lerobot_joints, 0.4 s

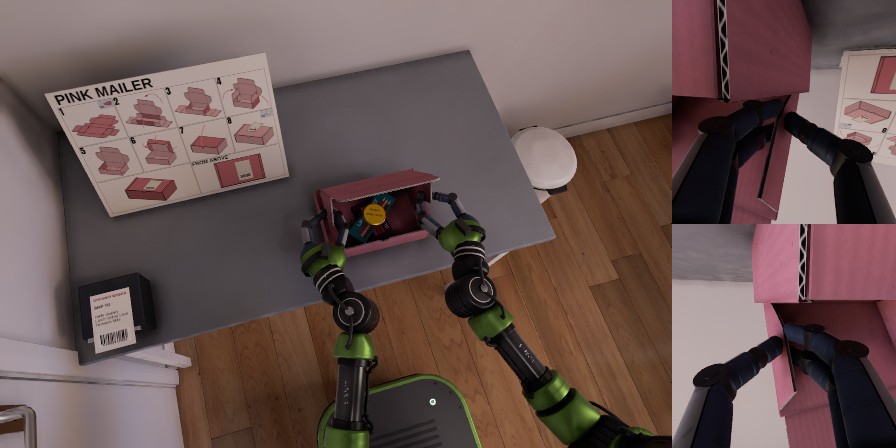R joints -21 -12 107 -76 -45 -26, 591 -113 872, 93 30 -23, -32 94 -8, 0, tips 0 -8 143, 12 7 146, -12 4 145. L joints -21 -9 104 -69 -44 -33, 610 100 860, 90 -33 -29, 36 93 6, 0, tips 0 7 143, 12 -8 146, -12 -6 145. Torso joints 563. Base. Camera 269 222 1770, 32 -14 -94, -27 -96 5
{"right_j1.pos": -21.2, "right_j2.pos": -12.3, "right_j3.pos": 106.5, "right_j4.pos": -75.6, "right_j5.pos": -45.0, "right_j6.pos": -25.7, "right_grip.pos": 0, "right_thumb_x.pos": 0.0, "right_thumb_y.pos": -8.2, "right_thumb_z.pos": 143.2, "right_index_x.pos": 11.5, "right_index_y.pos": 7.4, "right_index_z.pos": 146.4, "right_middle_x.pos": -11.5, "right_middle_y.pos": 4.1, "right_middle_z.pos": 145.3, "left_j1.pos": -20.6, "left_j2.pos": -8.9, "left_j3.pos": 104.0, "left_j4.pos": -68.8, "left_j5.pos": -44.1, "left_j6.pos": -32.9, "left_grip.pos": 0, "left_thumb_x.pos": 0.0, "left_thumb_y.pos": 6.8, "left_thumb_z.pos": 143.3, "left_index_x.pos": 11.5, "left_index_y.pos": -8.0, "left_index_z.pos": 146.5, "left_middle_x.pos": -11.5, "left_middle_y.pos": -5.7, "left_middle_z.pos": 145.4, "t1.pos": 563.0, "forward.pos": 0.0, "left.pos": 0.0, "turn_left.pos": 0.0}

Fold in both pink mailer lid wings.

{"right_j1.pos": -21.3, "right_j2.pos": -13.0, "right_j3.pos": 101.0, "right_j4.pos": -90.5, "right_j5.pos": -43.0, "right_j6.pos": -8.8, "right_grip.pos": 0, "right_thumb_x.pos": 0.0, "right_thumb_y.pos": 10.8, "right_thumb_z.pos": 133.2, "right_index_x.pos": 11.5, "right_index_y.pos": -17.0, "right_index_z.pos": 132.9, "right_middle_x.pos": -11.5, "right_middle_y.pos": -9.1, "right_middle_z.pos": 138.2, "left_j1.pos": -20.5, "left_j2.pos": -9.7, "left_j3.pos": 101.1, "left_j4.pos": -76.6, "left_j5.pos": -41.5, "left_j6.pos": -23.9, "left_grip.pos": 0, "left_thumb_x.pos": 0.0, "left_thumb_y.pos": -13.8, "left_thumb_z.pos": 131.6, "left_index_x.pos": 11.5, "left_index_y.pos": 14.9, "left_index_z.pos": 133.5, "left_middle_x.pos": -11.5, "left_middle_y.pos": 9.3, "left_middle_z.pos": 137.5, "t1.pos": 562.9, "forward.pos": -0.1, "left.pos": 0.0, "turn_left.pos": 0.0}
